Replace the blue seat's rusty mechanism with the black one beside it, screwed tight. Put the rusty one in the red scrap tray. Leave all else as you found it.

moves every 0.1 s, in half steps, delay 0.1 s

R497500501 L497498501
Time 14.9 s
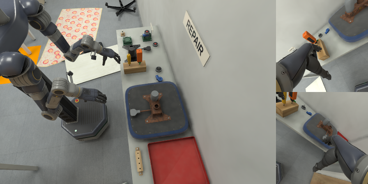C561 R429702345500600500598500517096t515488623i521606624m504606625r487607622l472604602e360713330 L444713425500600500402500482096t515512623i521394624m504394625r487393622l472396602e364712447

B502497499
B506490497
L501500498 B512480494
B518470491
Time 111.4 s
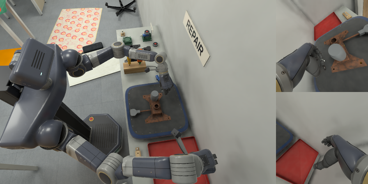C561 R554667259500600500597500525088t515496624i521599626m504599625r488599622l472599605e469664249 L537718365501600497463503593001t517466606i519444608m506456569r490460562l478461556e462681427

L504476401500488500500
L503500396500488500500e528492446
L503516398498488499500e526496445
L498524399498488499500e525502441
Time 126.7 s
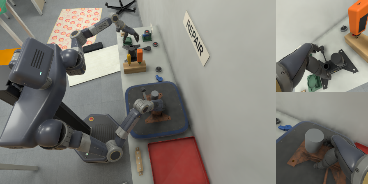C561 R524739354495594534599500515081t515500624i521596626m504596625r488596622l472598606e458726274 L478723493501600492400500490096t515512623i520397625m504393625r487393622l472396602e385685460

Rt500506500i500496500m500495500r500495500l501497501
Rt500506500i500496500m500495500r500495500
Rt500505500i500496500m500495500r500495500
Rt500505500i500496500m500495500r500495500l500495502
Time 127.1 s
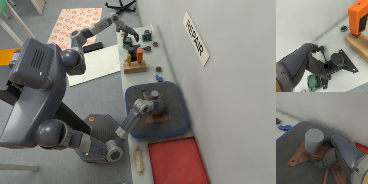C561 R524739354495594534599500515069t515506624i521591626m504590625r488590622l473595607e458726274 L478723493501600492400500490096t515512623i520397625m504393625r487393622l472396602e385685460

Rt499500500i500496500m500495500r500495500l500488502
Rt500499500i500496500m500495500r500495500l500489502
Ri500496500m500499500r500495500
Ri500496500m500501500r500499500l500502500
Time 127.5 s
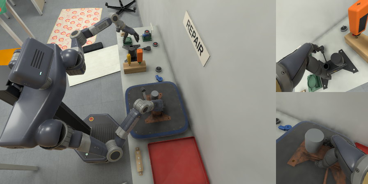C561 R524739354495594534599500515065t515506624i521586626m504585625r488585622l473584609e458726274 L478723493501600492400500490096t515512623i520397625m504393625r487393622l472396602e385685460

Ri500496500m500501500r500501500
Rt500503500i500499500m500499500r500499500l500501500
Rt501519499i500492499m500495499r500498500l500498500
Rt502535495i500483498m500490498r500496500
Rt503543491i500477497m500488498r500494500l500497501
Rl500497501
Rt503543489i499476496m500486498r500493499
Rl500498500
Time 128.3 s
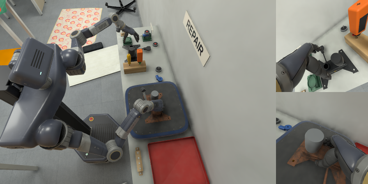C561 R524739354495594534599500516059t516509625i521583625m504584625r487584622l473584609e458726274 L478723493501600492400500490096t515512623i521396625m504393625r487393622l472396602e385685460

hold
hold
hold
Rl500497500
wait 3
Rl500496501
hold
hold
Rt502543489l500498500
hold
R499490497
R499476497
R499460496l501496501
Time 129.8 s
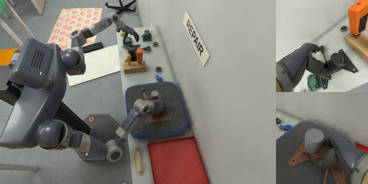C561 R524739354494594533599501516060t515509625i520583625m504584625r487584621l472584609e459725274 L478723493501600492400500490096t515512623i521396625m504393625r487393622l472396602e385685460

R500446494
R505444477
R518442451l500498500
R532454426
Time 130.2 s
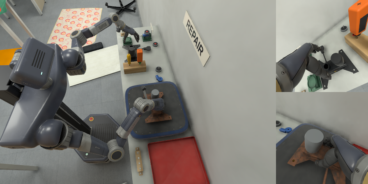C561 R525731350495594533599500515060t515509625i520583625m503583625r487583621l473583609e461722272 L478723493501600492400500490096t515512623i521396625m504393625r487393622l472396602e384685460

R537472415e502488461
R537486411e498490460
R537486411e495492463
R536488413e496490465
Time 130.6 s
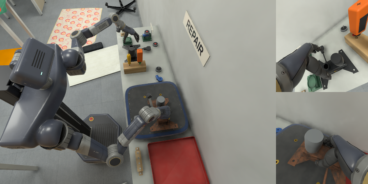C561 R534728332495594534599499515060t515509625i520583625m503583625r487583621l472583609e460721264 L478723493501600492400500490096t515512623i521396625m504393625r487393622l472396602e384685460

R536490413e500486468
R538490413e501484471
R536490413e502482473
R536490413e503480476
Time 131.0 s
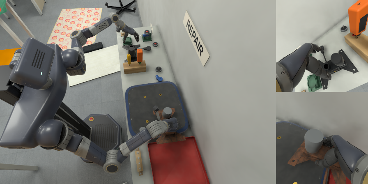C561 R543728313495594534599499515060t515509625i520583625m503583625r487583621l472583609e460718257 L478723493501600492400500490096t515512623i521396625m504393625r487393622l472396602e384685460

R536488413e505476477 Lt500498501i500501500m500501500r500501500
R536490413e509472480 L496508499t500493501i500505500m500505500r500505500l500503502
R536490413e510468480 L497522497502500501500
R536492413e511466485 L497538495m500505500r500505500
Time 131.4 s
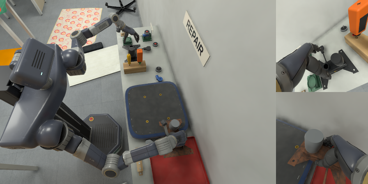C561 R552728294495594534599500515060t515509625i520583625m503583625r487583621l472583609e461713252 L478724493501600493400500490094t515508624i520402627m504396625r487396622l472397603e384686460

R536496413e514462488 L497550495m500505500r500504500l500503502
R532508418499500502500e513462492 L495556494500502500500i501496498
R530520424e515464499 L495554494t499499500i501493498m500501500
R523528442500500500500e513474504 L497552495i501498498m500501500
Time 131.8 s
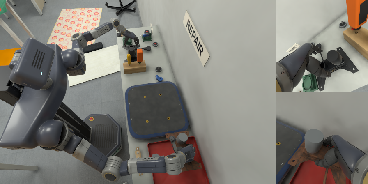C561 R560731276494594534599500516060t515509625i520583625m503583625r487583621l472583609e464706250 L478736492500600493400500491087t515505624i521405627m504402625r487401622l472401605e384693458

R511530466e507486504 L497552495i500497498
R502522486 L497550497i500501499
R499510496 L496544499i500498499
R498500499 L497536497t500501500i500499500
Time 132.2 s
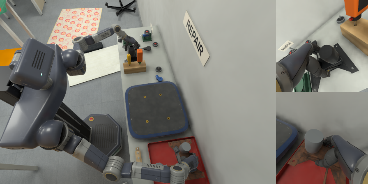C561 R564740269494594534599500516060t515509625i520583625m503583625r487584621l472583609e464706251 L478747491500600493400500491087t515504624i521403626m504402625r487401622l472401605e384699457

R496496499 L497528497e506506500
L496516499e506500502
L496504499e503504499
hold
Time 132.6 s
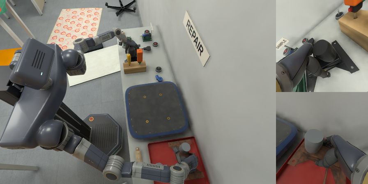C561 R564741269495594534599500516060t515509625i520583625m503583625r487584621l472583609e464706251 L478753491500600493400500491088t515505624i521401625m504402625r487401622l472401605e384700456

hold
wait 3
L497498501
R494486500 L497498503
hold
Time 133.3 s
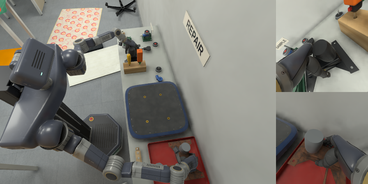C561 R564741269495594534599500516060t515509625i520583625m503583625r487584621l472583609e464706251 L478753491500600493400500491088t515505624i521401625m504402625r487401622l472401605e385700456

hold
hold
R496504499 Lt500493500i500505500m500505500r500505500l500502501
R496520499500498500500
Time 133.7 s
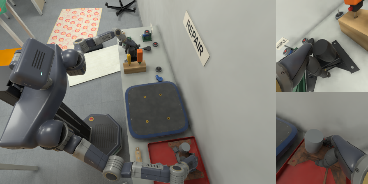C561 R564742269495594534599500516060t515509625i520583625m503583625r487584621l472583609e464707251 L478753491500600493400500491086t515504624i521402626m504403625r487402622l472401605e385700456

R496532499 Lm500505500r500505500l500502501
R498530499 Lt500494500i500504500m500505500r500505500l500503501
R496524501 Lt500493500i500504500m500505500r500505500l500503501
R496512501 Li500504500m500505500r500505500
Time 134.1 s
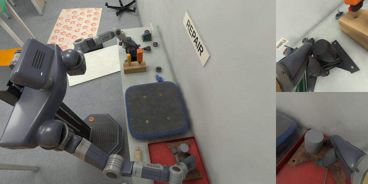C561 R564751269494594534599500516060t515509625i520583625m503583625r487584621l472583609e464709253 L478753491500600493400500491071t515495624i521409626m504410625r488409622l472405607e385700456

R496504499 Lt500494500i500504500m500505500r500505500l500505502
R496502499 Lt500499500i500504500m500505500r500505500l500511502
Li500504500m500505500r500505500
R494502500t501533494i500482498m501490499r501495500 Li500504500m500500501r500505500
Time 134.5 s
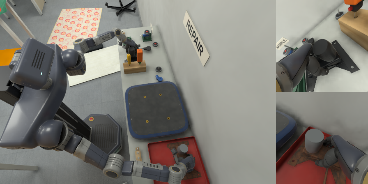C561 R564753269494594534599500516059t515509625i520583625m503583625r487584621l472583609e464709254 L478753491500600493400500491064t515493624i521413625m504414625r488414622l472415609e385700456

Rt500512500i500494500m500497500r500498500l500499500 Li500505500m500499500r500499500l500505500
R494502498t500499500i500501500m500501500r500501500l500501500 Lt500498501i500499500m500501500r500500499l500501500
Rt500498500i500502500m500502500r500502500l500502500 Lt501482499i500507500m500505499r500502500
Rt500497500i500503500m500503500r500504500l500503500 Lt502467495i500515499m500510499r500504500
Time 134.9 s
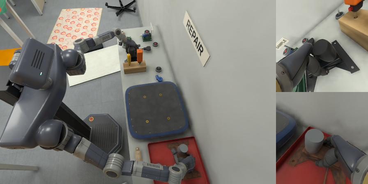C561 R564753269495594534599500516064t515506625i520585625m503585626r487585621l472584609e464709254 L478753491500600493400500491063t515492625i521414626m504414625r487414621l472418609e385700456

Rt500497500i500504500m500504500r500505500l501502500 Lt503457489i500523497m500513498r500506500l500501500
R496502499t500489499i500512500m500511500r500511500l500510498 Lt503459490l500503500
Rt500488499i500512500m501513499r500512500l500513496 Lt503458489i499525496m500515497r500507500l500504501
Rt500492500i501509500m501509500r501509500 Ll500504501
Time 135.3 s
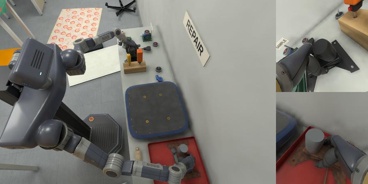C561 R564754269494594534599500516083t515497624i520596626m503595626r487595622l472595607e464709254 L478753491500600493400500491060t515490625i521415625m504415625r487414621l472418609e385700456

Ri501502500l500504498
Rt500501500 Ll501502500
L498498499500498500500
hold
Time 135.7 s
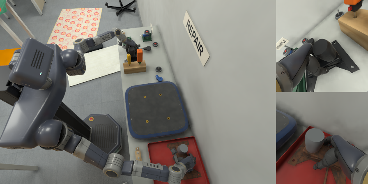C561 R563754269494594534599500516088t515495624i521598626m504599626r488599622l473596606e464709254 L478753491500600493400500492060t515490625i521415625m504415625r487415622l473419609e385700456

hold
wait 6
R499500497 Li500524497l499502500
hold
R498500499
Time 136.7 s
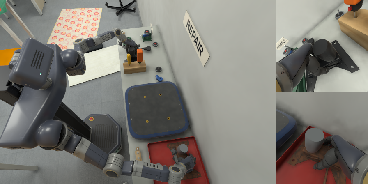C561 R564754269494594534599500516088t515495624i521598626m504599626r488599622l473596606e464709254 L478753491500600493400500491060t515490625i521415626m504415625r487415622l472419609e385700457

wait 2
R498498499 L496484499
R499496497 L496468499
R498480493 L501448498
R497462484 L501432496
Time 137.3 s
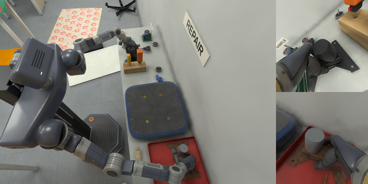C561 R564754269494594534599500516088t515495624i521598626m504599626r488599622l473596606e464709254 L478751492499600493400499491060t516490625i521415626m504415625r487415622l472419609e384698457

R498448474 L499408496e499460510
R500442475 L497396495t501457488i499524496r501506499l501501500e500450513
R499448483500498500500 L500394494501502498500e505448512
R495460488500496500500 L501402492500506500500e506452508
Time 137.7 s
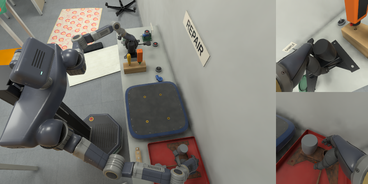C561 R564742265494594534599500517088t515495624i521598626m504599626r488599622l473596606e466703251 L478733491500600493400499491060t516490625i521415626m504415625r487416622l472419609e383689459

R491458495500488500500 L501398490501508498500e513450511
R483448501500480500500 L500394485501510498500e516446509
R471432512502472501500 L502392482501512498500
R462418521503468499500 L501392477501514498500t500458488m501513498
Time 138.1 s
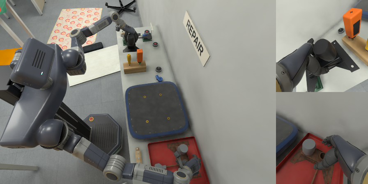C561 R562732265490594533596500528088t515495624i521598626m504599626r488599622l473596606e467697250 L479713489500600493400499498060t516490625i520415626m504415625r487416622l472420609e386678461

R455416530501466498500e504482499 L503396471500516500500e524450503
R451418535500466500500e508468494 L506398466500518500500e527448500
R451428537499464502500 L508402454500522500500e532448500
R450440539502464501500 L509410444501526498500e534454500
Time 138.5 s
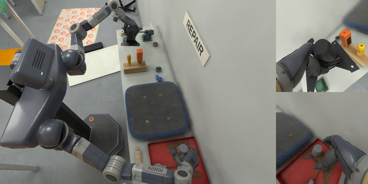C561 R553714272483594529586500552088t515495624i521598626m504599626r488599622l473596606e468692249 L480693483498600494401499511060t515490625i520415626m504415626r487415621l472419609e391668461

R450458539502464501500 L513428433501528498500e532468498
R451470537499466502500 L516444423501530498500e534476498
R450484539501466503500 L516464415498532499500e530492499
R450492539502464501500 L518482411498532499500e527504500
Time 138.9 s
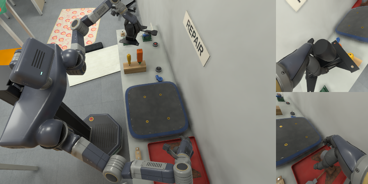C561 R542705281475594523569500573088t515495624i521598626m504599626r488599622l473596606e469691250 L484680468497600494406499533060t515490625i520415626m504415626r487415621l472419609e397663461

R451498537502464501500 L518502409500532500500t500458488l499502500e527508500
R456496534500466500500 L519510407501532498500e529514501
R464488526500470500500 L519514407499532497500e535516501
R473480519500474500500 L519514405498532499500l500500501e542514499
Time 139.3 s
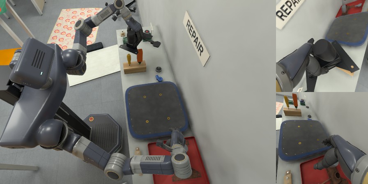C561 R532704289470594516547500588088t515495624i521598626m504599626r488599622l473596606e470692253 L489683448496600495417499556060t515490624i520415626m504415626r487415621l472420609e403666461

R482478509502482501500 L517516407500532500500e545516497
R491480501502492501500 L518514409501532498500e545512496
R494488498 L518514409501532498500e550512493
L516514409498532499500e558510489
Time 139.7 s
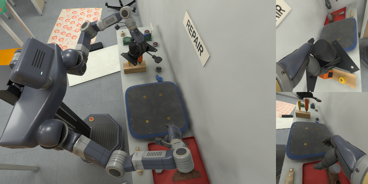C561 R530700292469594513537500593088t515495624i521598626m504599626r488599622l473596606e472689255 L493689428495600497433499574060t514490624i520415626m504415626r488415621l472419610e413670460

R495498496500500500500 L518514409498532499500e557510486
L518512409498532499500e562508482
R496498499 L518512409500532500500e564506478
L518514409501532498500e567506473
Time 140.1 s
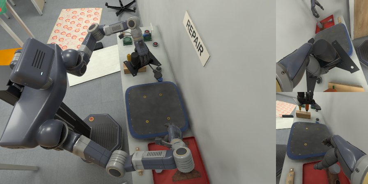C561 R529700292468594513537500593088t515495624i521598626m504599626r488599622l473596606e472689255 L498695409493600497454499589060t514490624i520415626m504415626r488415621l472419610e426672457

L518514409499532497500e567508469
L516514409498530499500e570510464
Re500492500 L519514407500530500500e573510456
L519516407501532498500t504457488i500523496r500506500l501500500e573508450
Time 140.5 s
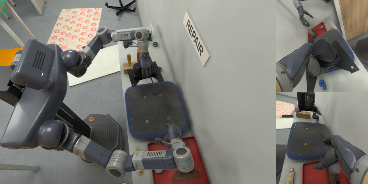C561 R530700292468594513537500593088t515495624i521598626m504599626r488599622l473596606e471688255 L503700389493600499477499597060t514490624i520415626m504415626r488415621l472419610e441674449

L518522411501532498500e569512446
R496498499500500500500 L517522413498532499500e562510442
L513530420498532499500e557512440
L513532426499532497500e553510437
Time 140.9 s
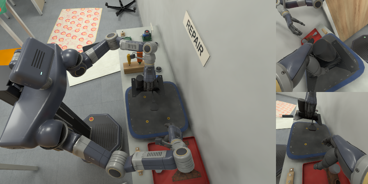C561 R530701291468594513537500593088t515495624i521598626m504599626r488599622l473596606e472689255 L508708369493600501502499600060t515490624i521415625m504415626r487415622l473418610e456677436

L513540433499532497500e551516432
L511548438498532499500e545522430
L507556450500528500500e534526437
L503558463500526500500e526530445
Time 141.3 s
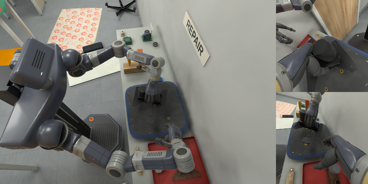C561 R530700291468594513537500593088t515495624i521598626m504599626r488599622l473596606e471689255 L511720355493600503526499597060t515490624i521415625m504415626r487415622l473418610e465682422

L501546477498518499500e516520463
L499530489499508497500e509514480
L498514499499504497500e503510490
L496506501t501458488e502504494
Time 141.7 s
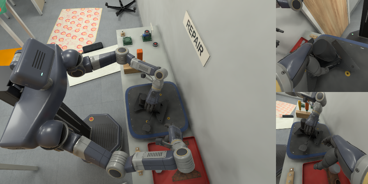C561 R530701291468594513537500593088t515495624i521598626m504599626r488599622l473596606e472689255 L512732350494600503537499593060t515490624i521415625m504415626r487415622l473418610e467687417

L496500499e502502494
L496496499e502502494
Le501500496
hold
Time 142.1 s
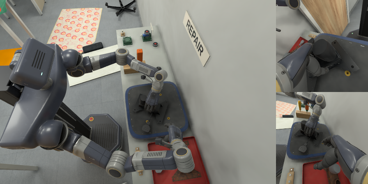C561 R530700291468594513537500593088t515495624i521598626m504599626r488599622l473596606e471689255 L512734350494600503537499593060t515490624i521415625m504415626r487415622l473418610e467687417

hold
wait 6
R493496502
hold
hold
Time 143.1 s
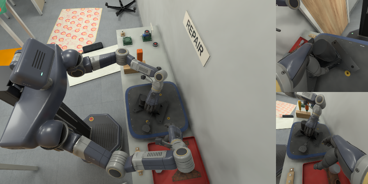C561 R529700292468594513537500593088t515495624i521598626m504599626r488599622l473596606e471689254 L512734350494600503537499593060t515490624i521415625m504415626r487415622l473418610e467687417

Lt500458488r501506499
hold
hold
L496496501
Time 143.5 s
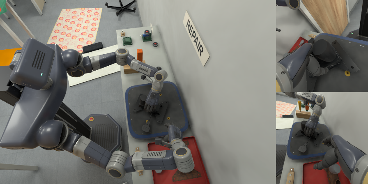C561 R529700292468594513537500593088t515495624i521598626m504599626r488599622l473596606e471689254 L512734350494600503537499593060t514490624i521415625m504415626r488414621l473418610e467687417

L496502501
L497504501
L498500499
L496500499
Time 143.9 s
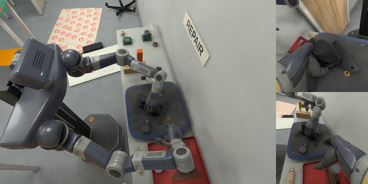C561 R529700292468594513537500593088t515495624i521598626m504599626r488599622l473596606e471689254 L512737350494600503537499593060t513490624i521415625m504415626r488414621l473418610e466689417

L496498501
hold
L497494501
hold
hold
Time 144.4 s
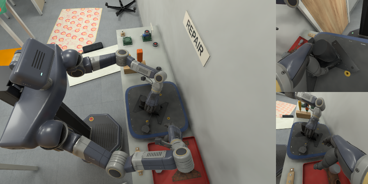C561 R529700292468594513537500593088t515495624i521598626m504599626r488599622l473596606e471689254 L512738350494600503537500593060t513490624i521415625m504415626r488414621l473418610e466690417

L496502501t501478497i500512499m500507499r500503500
Lt500501500i500501500m500501500r500501500
Lt500501500i500498500m500498500r500498500l500499500
Lt500502500i500497500m500497500r500497500l500497500
Lt500502500i500496500m500496500r500495500
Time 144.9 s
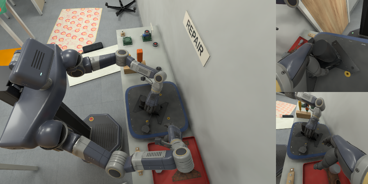C561 R529700291468594513537500593088t515495624i521598626m504599626r488599622l473596606e472689255 L512738350495600503537500593065t513493624i521414625m504413626r488413621l473417610e466690417

Lt501509499i500492500m500492500r500492500l500491499
Lt501514499i500485500m500485500r500488500l500486496
Lt501511500i500491501m500489500
Lt501505500i500497499m500496499r500495500l500494498
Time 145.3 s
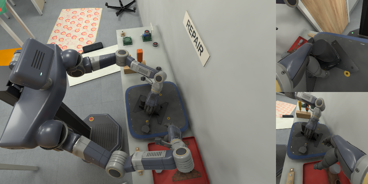C561 R529700292468594513537500593088t515495624i521598626m504599626r488599622l473596606e472689255 L512738350494600503537500593091t514505624i521399626m504400626r488401622l473403606e466690417

Lt501500501i500503500r500499500l499498499
Li500501499r500501500
hold
Lt500499500
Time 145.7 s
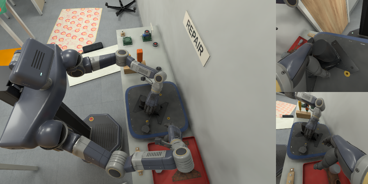C561 R529700292468594513537500593088t515495624i521598626m504599626r488599622l473596606e472689255 L512738350494600503537500593088t515505624i521402625m504401625r488401621l473404607e466690417

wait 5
L498490499
L500472500e506480495
L500454500e508470496
L500440500e508468494
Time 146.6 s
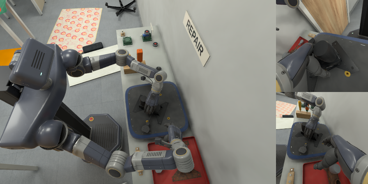C561 R529700292468594513537500593088t515495624i521598626m504599626r488599622l473596606e472689255 L512734350494600503537499593088t515505624i521402625m504401625r488401621l472404607e467686417

L501434498e509466490
L501436498
R495500509 L502446501500498500500
R493500523 L501458503500494500500
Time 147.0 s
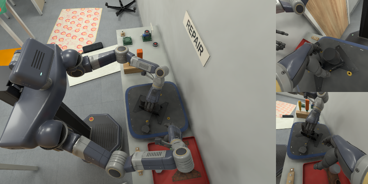C561 R529700292468594513537500593088t515495624i521598626m504599626r488599622l473596606e472689255 L513720350495600503537499593088t515505624i521402625m504401625r488401621l472404607e468679416

R492498546 L499460508500488500500
R489498568 L496452518500480500500
R484498583 L495446528501472498500
R481498593 L495448536501468498500e475474545
